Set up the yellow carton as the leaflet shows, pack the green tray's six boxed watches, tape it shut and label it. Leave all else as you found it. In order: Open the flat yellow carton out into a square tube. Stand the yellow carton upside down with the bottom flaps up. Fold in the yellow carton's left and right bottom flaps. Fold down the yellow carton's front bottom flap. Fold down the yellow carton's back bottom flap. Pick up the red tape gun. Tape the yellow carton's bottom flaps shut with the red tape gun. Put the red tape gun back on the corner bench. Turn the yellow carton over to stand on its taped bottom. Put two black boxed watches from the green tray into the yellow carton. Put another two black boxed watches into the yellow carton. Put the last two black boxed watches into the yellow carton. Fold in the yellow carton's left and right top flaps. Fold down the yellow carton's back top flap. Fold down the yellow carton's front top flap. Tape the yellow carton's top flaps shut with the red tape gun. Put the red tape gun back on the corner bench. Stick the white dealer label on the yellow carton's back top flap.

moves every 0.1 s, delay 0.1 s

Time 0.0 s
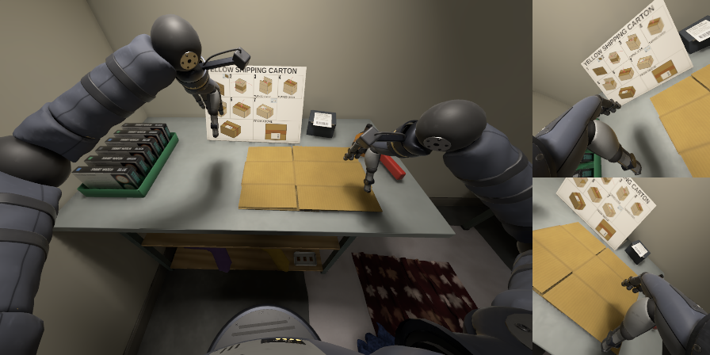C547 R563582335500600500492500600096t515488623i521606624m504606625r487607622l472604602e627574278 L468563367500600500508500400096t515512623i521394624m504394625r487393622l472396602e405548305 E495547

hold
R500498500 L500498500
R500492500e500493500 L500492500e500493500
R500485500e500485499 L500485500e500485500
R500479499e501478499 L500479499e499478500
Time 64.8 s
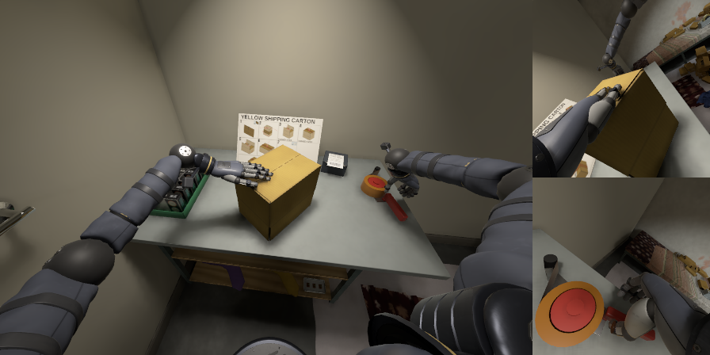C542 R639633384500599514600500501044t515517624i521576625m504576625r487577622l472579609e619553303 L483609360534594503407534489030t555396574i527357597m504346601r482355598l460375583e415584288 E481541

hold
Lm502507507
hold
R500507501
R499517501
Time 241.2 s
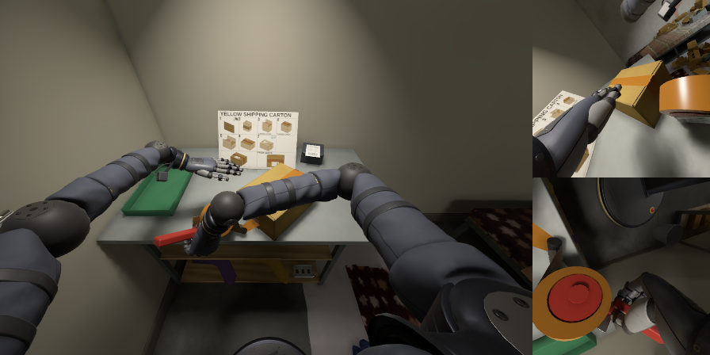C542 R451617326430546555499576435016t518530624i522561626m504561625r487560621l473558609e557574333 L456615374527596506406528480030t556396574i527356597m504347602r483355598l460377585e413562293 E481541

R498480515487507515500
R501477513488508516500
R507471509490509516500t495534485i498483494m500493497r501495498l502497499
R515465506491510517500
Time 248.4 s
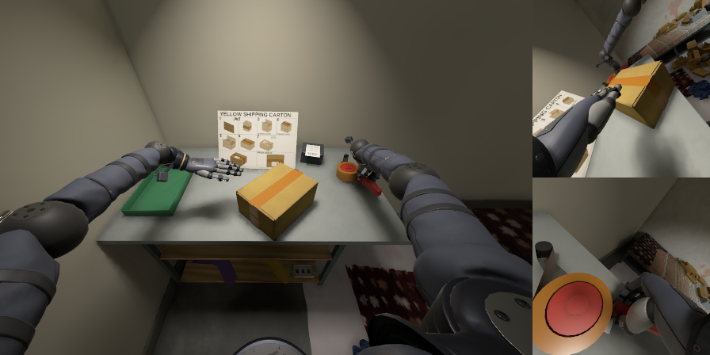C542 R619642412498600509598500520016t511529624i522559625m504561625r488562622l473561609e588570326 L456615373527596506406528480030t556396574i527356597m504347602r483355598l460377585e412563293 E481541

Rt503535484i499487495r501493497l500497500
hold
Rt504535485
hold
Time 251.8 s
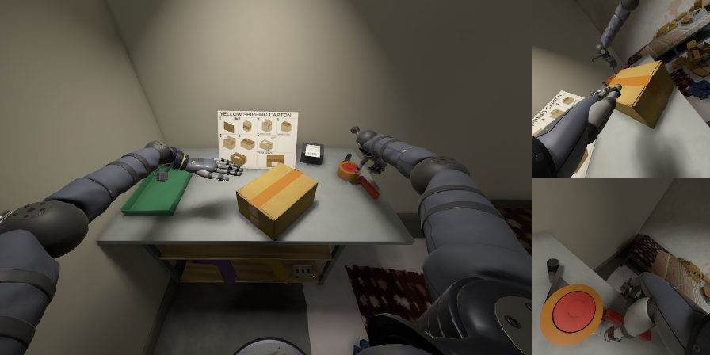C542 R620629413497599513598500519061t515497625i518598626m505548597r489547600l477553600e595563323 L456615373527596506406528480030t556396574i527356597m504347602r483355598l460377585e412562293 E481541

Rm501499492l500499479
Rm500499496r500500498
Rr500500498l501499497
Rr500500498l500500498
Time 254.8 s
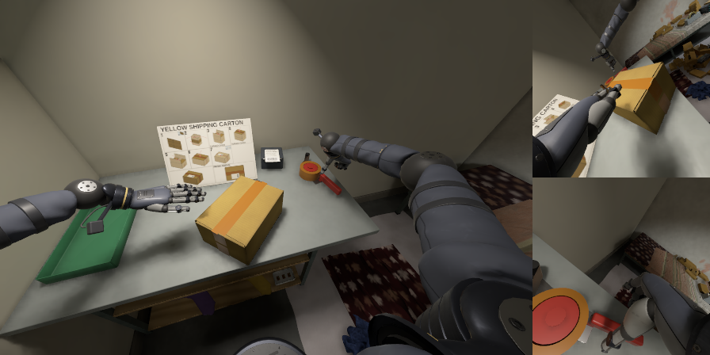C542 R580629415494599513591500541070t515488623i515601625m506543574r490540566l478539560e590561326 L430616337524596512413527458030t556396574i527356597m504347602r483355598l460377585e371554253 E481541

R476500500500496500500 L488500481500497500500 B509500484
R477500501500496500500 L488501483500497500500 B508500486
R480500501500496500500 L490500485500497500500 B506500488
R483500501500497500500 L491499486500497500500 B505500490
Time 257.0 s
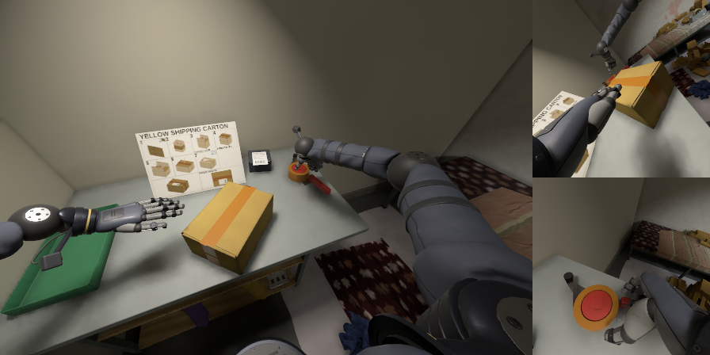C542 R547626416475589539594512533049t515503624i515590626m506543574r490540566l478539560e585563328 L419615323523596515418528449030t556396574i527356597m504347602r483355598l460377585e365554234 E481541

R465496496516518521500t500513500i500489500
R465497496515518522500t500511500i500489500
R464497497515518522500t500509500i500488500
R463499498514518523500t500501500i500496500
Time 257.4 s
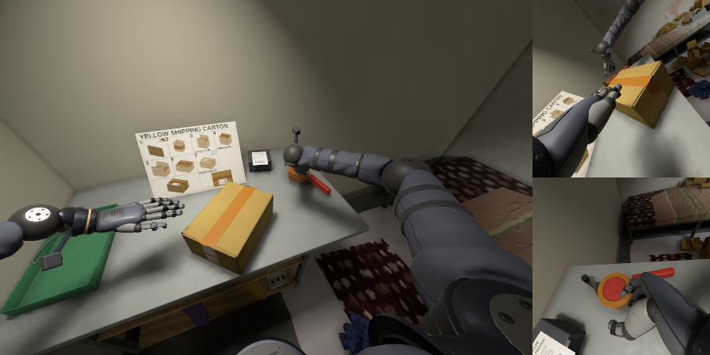C542 R532623415465566566593535514028t515518624i515578626m506543574r490540566l478539560e583568328 L419615323523596515418528449030t556396574i527356597m504347602r483355598l460377585e365553234 E481541

R464500499513518524500t501513498i502485497m500500498r500500498l501500498
R465501501512517524500t500502500i500497500m500501500r500500499l501500500
R466502502511516525500t500500501i500499500
R467503503509516526500t500509498i500491498m500500499r500500499l500501500
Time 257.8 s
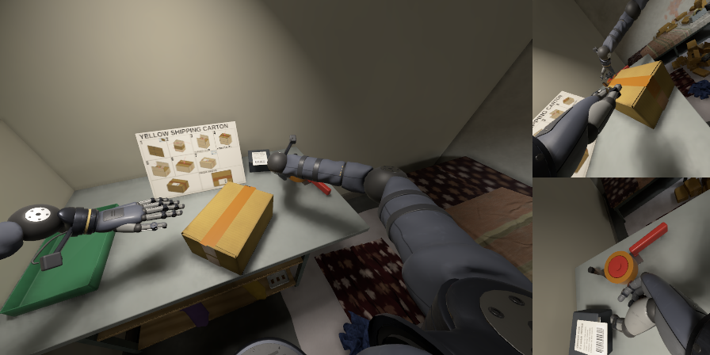C542 R516622416467539586578563501012t516527624i516565624m506543573r490540565l479539558e574575330 L419615323523596515418528449030t556396574i527356597m504347602r483355598l460377585e365553234 E481541

R470503504508515527500t500499500i499501500m500500501r500500501l500500501
R473504505507514528500e481509500
R477504506506513529500e485505500
R481503507505511530500e489507499
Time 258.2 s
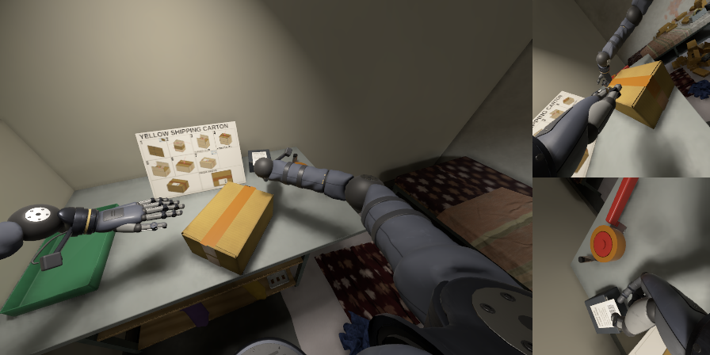C542 R504623418476517596547588496013t515527624i515566625m506543574r490540566l479539560e564581330 L419615323523596515418528449030t556396574i527356597m504347602r483355598l460377585e365553234 E481541

R485503507504510530500
R488503506504509528500
R493501504503506518500
hold
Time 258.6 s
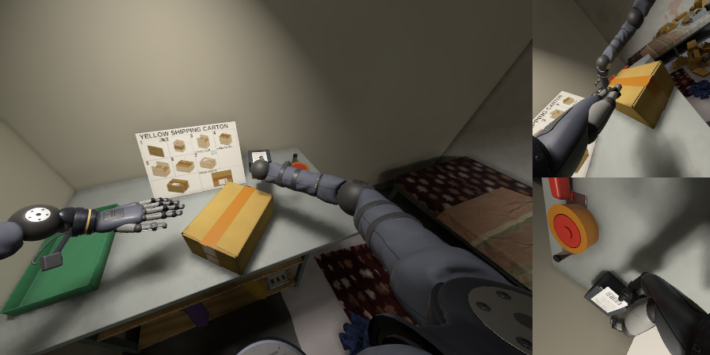C542 R497624421488502599506600499017t515524624i515569625m506544574r490540566l479539560e560586328 L419616323523596515418528449030t556396574i527356597m504347602r483355598l460377585e365554234 E481541

hold
hold
hold
hold
R499511502e495499501
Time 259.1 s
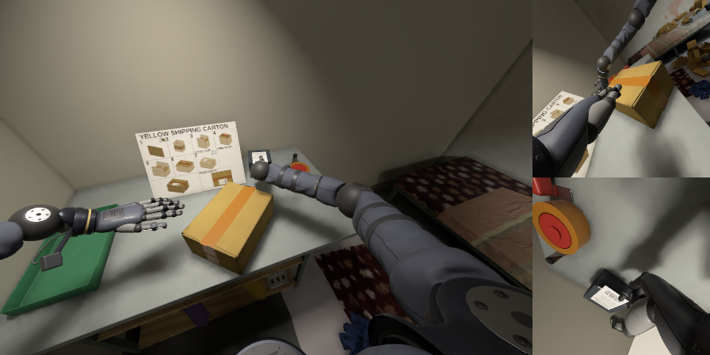C542 R496624422490500599500600500017t515524624i515569625m506544574r490540566l479539560e560587328 L419616323523596515418528449030t556396574i527356597m504347602r483355598l460377585e365554234 E481541

R498522505500501500500t500504500i500496500e489499501
R498525508e484498502
R498521510500501500500t500504500e483497502
R498512512i500497499r500500499l500500499e483493503
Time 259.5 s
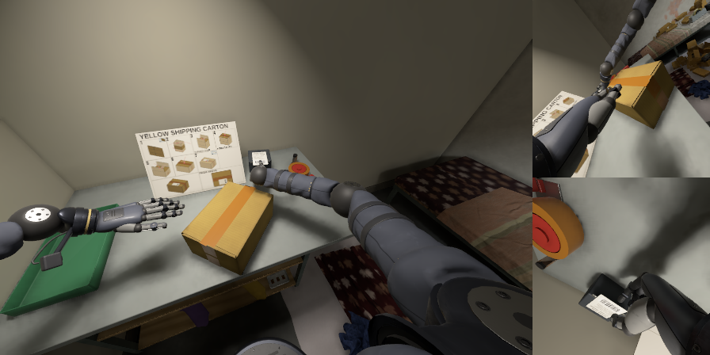C542 R496632424491500600500600500012t515528624i515566625m506544574r490540566l479539560e556586328 L419616323523596515418528449030t556396574i527356597m504347602r483355598l460377585e365554234 E481541

R498505513t500507498i501493498m500500498r500500498l500501498e484491503
R499499515t500501500i500499500m501500500r500500499l501500500
R499500514t500504499i500496499m500500499l501500500
Rt501507498i501493498m500500497r500500497l500500498
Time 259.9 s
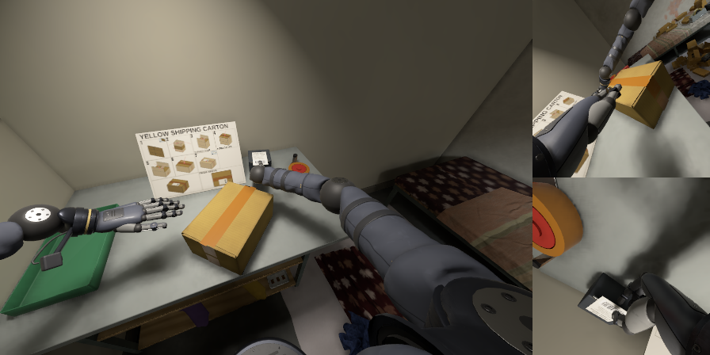C542 R495634430491500600500600500006t515531623i516562625m507543573r490540565l479539559e549583330 L419616323523596515418528449030t556396574i527356597m504347602r483355598l460377585e365554234 E481541

R500500503t500499500i500500501m500500501r500500501l500500501
Rt499496502i499505502m500500502l500500501
Rt499498502i499503502
Rt500502501i500496500
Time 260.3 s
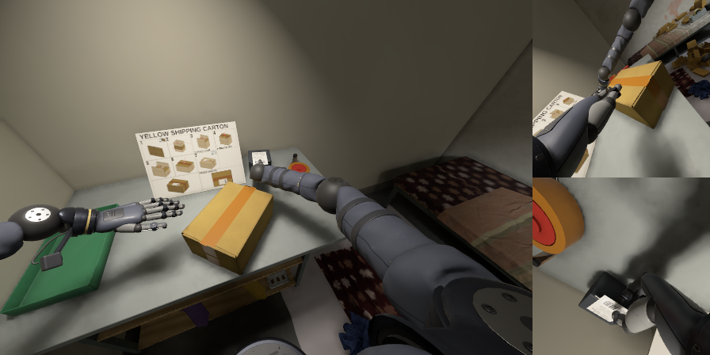C542 R495634432491500600500600500007t515531624i515562625m507543574r490540566l479539559e546583329 L419616323523596515418528449030t556396574i527356597m504347602r483355598l460377585e365554234 E481541

Rt500506500
Rt500505500i501495500
Rt500505500i501496500
Rt500504500i500496500
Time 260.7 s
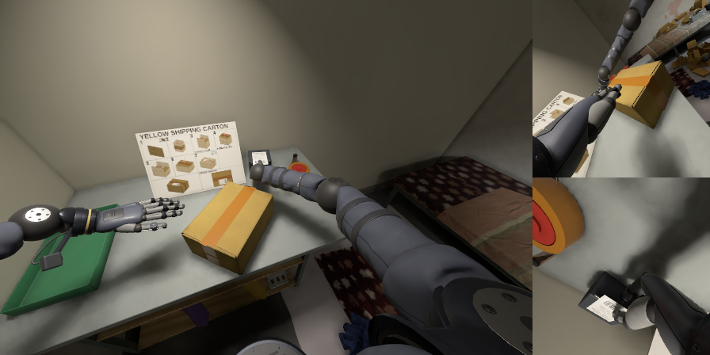C542 R495634432491500600500600500000t515536624i516557625m506544574r490540566l479539559e546583329 L419616323523596515418528449030t556396574i527356597m504347602r483355598l460377585e365554234 E481541

Rt500504500i500495500
Rt500505500i500496500
Rt500503499
Rt501508497i502492497m500500498r500500498l500500499
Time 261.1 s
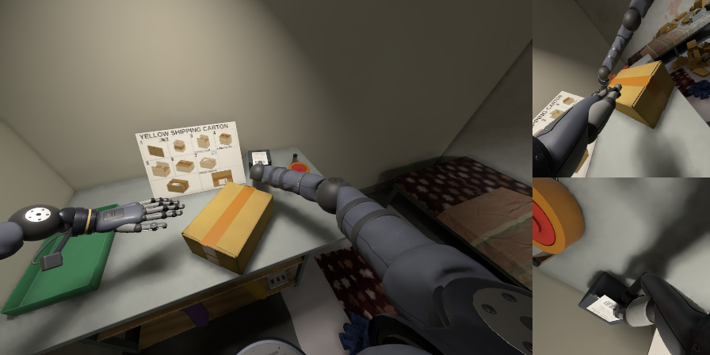C542 R495634432491500600500600500000t515540625i516553626m506544574r490540566l479539559e546583329 L419616323523596515418528449030t556396574i527356597m504347602r483355598l460377585e365554234 E481541

Rt501512495i502487494m500500497r500500497l501500497
Rt501513495i502487494m500500497
Rm500500497r500500497
R500499499m500500497r500500497l501500498
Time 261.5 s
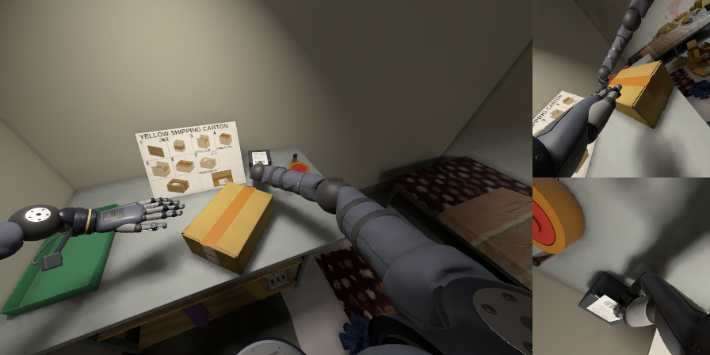C542 R495634432491500600500600500000t515541624i517552625m506544572r490540563l479539557e546583329 L419616323523596515418528449030t556396574i527356597m504347602r483355598l460377585e365554234 E481541

R500495497m500500497l500500498
R501490494m500500497r500500497l500500498
R501483490m500500497l500500498
R502477489m500500497r500501497l500501498
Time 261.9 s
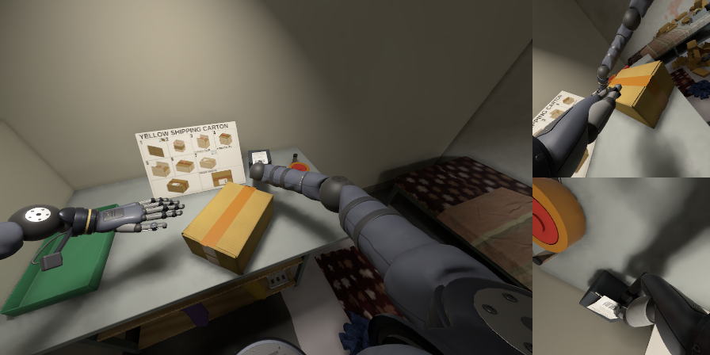C542 R495632430491500600500600500000t515542624i517552625m506544568r490540560l479539555e548582330 L419616323523596515418528449030t556396574i527356597m504347602r483355598l460377585e365554234 E481541

R501473489
R501471487499499500500m500500497r500501498l500501498 L501501499
R502468479496491498500 L503503494503499498500
R503466471493482496500e547474501 L506506489505499495500
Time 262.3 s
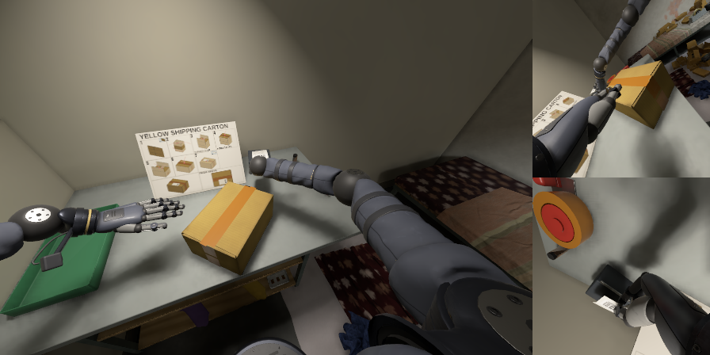C542 R495620424489502599500600498000t515542624i517552625m506544565r490541558l478540552e557578331 L419616323524596515419528449030t556396574i527356597m504347602r483355598l460377585e365554234 E481541

R503466466492477495500m500501499r499501499l500501499e547471499 L509506487507498494500
R501470465492475495500e542472496 L510506488507497494500
R499475467493475495500 L510507490506496495500
R499478469495475494500t502512496r500502499 L510507492506496495500
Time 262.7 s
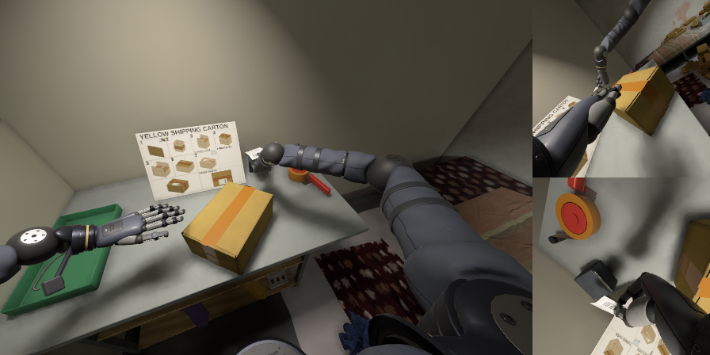C542 R495607410458514590509599489000t515542624i517552625m506545563r490542557l478541551e575567331 L423618318531592525423540450030t556396574i527356597m504347602r483355598l460377585e364558227 E481541

R498481470496474494500 L512507493506495495500
R498483471497474495500 L513506494505494495500
R497485472498474496500 L514505495505494496500
R497487474498474495500 L515505495505493496500
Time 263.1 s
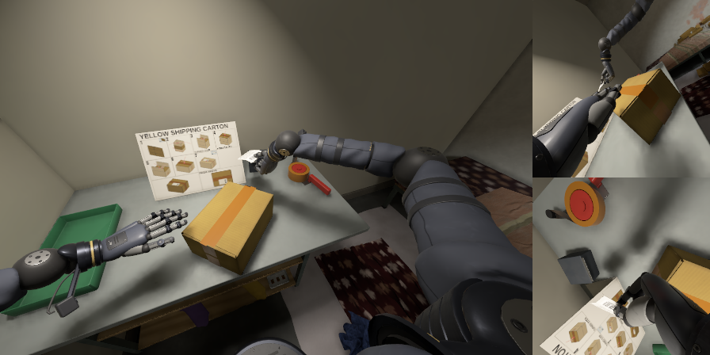C542 R493600396430523568521597489000t515542624i517552625m506545563r490543556l478541551e586560328 L428621316535587535430549447030t556396574i527356597m504347602r483355598l460377585e364562222 E481541

R497488475499474495500 L516504496504493497500
R497489475500474496500 L517504497503493498500
R497491476501474496500 L518503497502494498500
R495492477501474496500 L516503495501494498500
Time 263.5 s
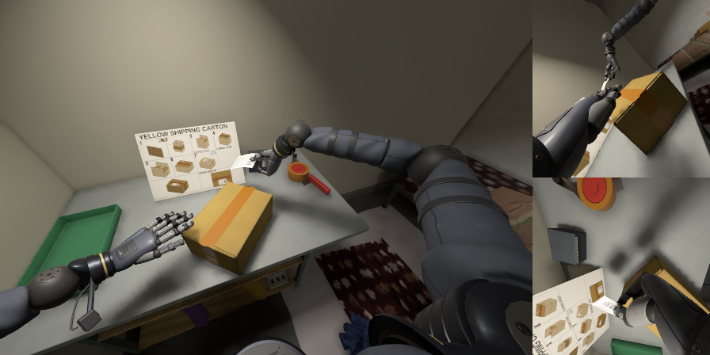C542 R491595384412528538530595498000t515542624i517552625m506545563r490543556l478541551e591557325 L435622314534584543438554443030t556396574i527356597m504347602r483355598l460377585e363566218 E481541

R496500502500503500500 L495500500500500500500
L496501499
L497501499500500499500
hold
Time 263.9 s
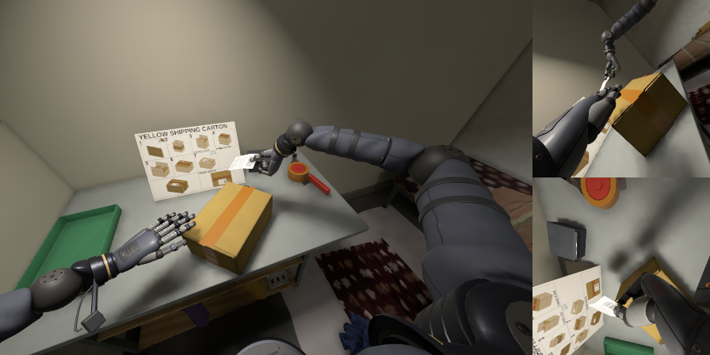C542 R490595384411529536530595499000t515542624i517552625m506545563r490543556l478541551e591557325 L435622314533584543438554443030t556396574i527356597m504347602r483355598l460377585e363567219 E481541

hold
L498499499
L500497500
Rt502511496i502488495 L501495501
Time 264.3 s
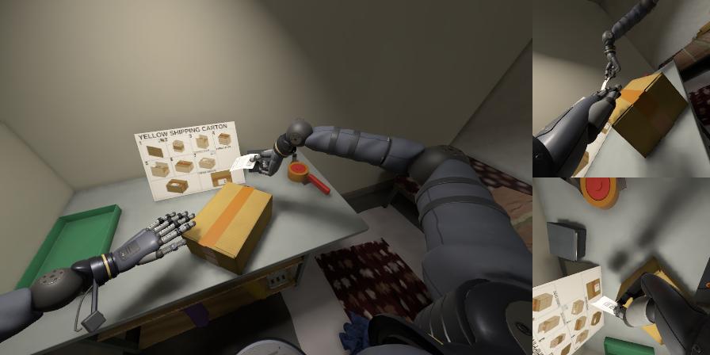C542 R490595384411529536530595499000t515542624i517552625m506545563r490543556l478541551e591557325 L435622315534584543438554443030t556396574i527356597m504347602r483355598l460377585e363567219 E481541

Rt502510496i502489495 L502495502
Ri502489496
Rt502511496 L498501500
Rt502510496i502490496 L500501499
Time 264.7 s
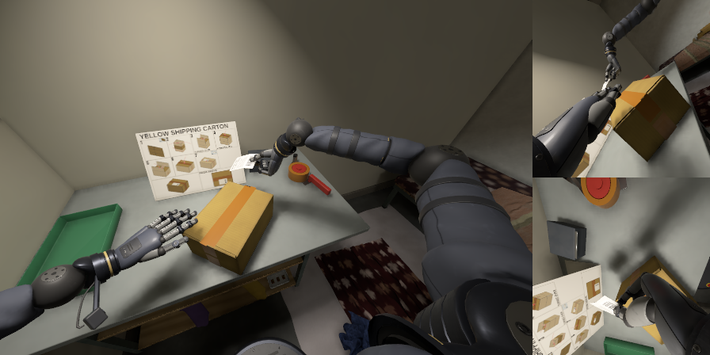C542 R491595384411529536530595499000t515542624i517552625m506545563r490543556l478541551e592557325 L437620315534584543438554443030t556396574i527356597m504347602r483355598l460377585e364565220 E481541

Rt502511496i502488496 L504498500500500499500
L510493502501499498500
L515491504501499498500
L518490504500499498500
